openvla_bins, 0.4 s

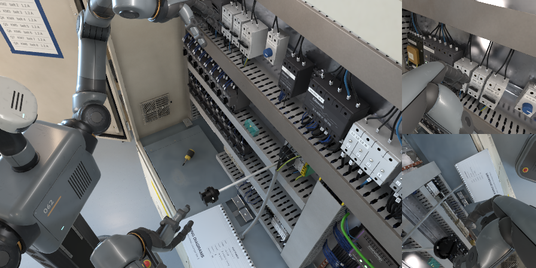R -39 212 798, 63 -58 51, 0 66 75, 33, tips 17 13 124, 27 80 125, 6 44 75, -13 40 66. L 18 -273 822, 73 56 40, -23 75 -62, 96, tips 17 13 122, 29 -106 123, 6 -107 125, -18 -107 121. Camera 1974, -2 -64 -77

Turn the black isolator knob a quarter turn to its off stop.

131 128 134 141 126 143 100 128 128 128 128 128 128 128 128 128 128 128 128 128 128 128 128 128 128 255 128 128 128 128 128 128 128 128 128 128 128 128
